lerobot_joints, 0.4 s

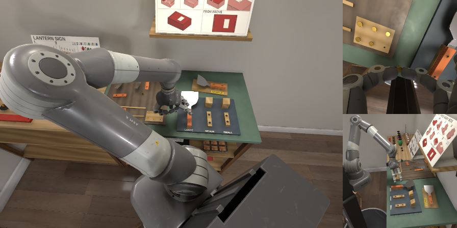R joints -44 43 -87 137 38 65 18, 362 -173 99, 0 0 -100, -45 -89 0, 4, tips 0 -16 158, 30 111 168, 0 12 160, -30 111 167. Torso joints 733. Base. Head -40 56. Camera -6 112 770, 43 -36 -83, -64 -77 0
{"j1.pos": -43.8, "j2.pos": 43.1, "j3.pos": -86.8, "j4.pos": 137.5, "j5.pos": 38.0, "j6.pos": 65.0, "j7.pos": 17.8, "grip.pos": 3, "thumb_x.pos": 0.0, "thumb_y.pos": -15.5, "thumb_z.pos": 157.6, "index_x.pos": 30.3, "index_y.pos": 110.6, "index_z.pos": 167.5, "middle_x.pos": 0.0, "middle_y.pos": 12.1, "middle_z.pos": 159.9, "ring_x.pos": -30.3, "ring_y.pos": 111.5, "ring_z.pos": 167.1, "t1.pos": 732.7, "forward.pos": 0.0, "left.pos": 0.0, "turn_left.pos": 0.0, "pan.pos": -39.6, "tilt.pos": 55.8}

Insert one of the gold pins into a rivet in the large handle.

{"j1.pos": -32.4, "j2.pos": 41.0, "j3.pos": -89.1, "j4.pos": 141.4, "j5.pos": 37.9, "j6.pos": 62.2, "j7.pos": 14.0, "grip.pos": 0, "thumb_x.pos": 0.0, "thumb_y.pos": -13.8, "thumb_z.pos": 156.8, "index_x.pos": 30.3, "index_y.pos": 111.3, "index_z.pos": 167.3, "middle_x.pos": 0.0, "middle_y.pos": 10.0, "middle_z.pos": 158.9, "ring_x.pos": -30.3, "ring_y.pos": 111.7, "ring_z.pos": 167.0, "t1.pos": 732.7, "forward.pos": 0.0, "left.pos": 0.0, "turn_left.pos": 0.0, "pan.pos": -39.5, "tilt.pos": 55.8}
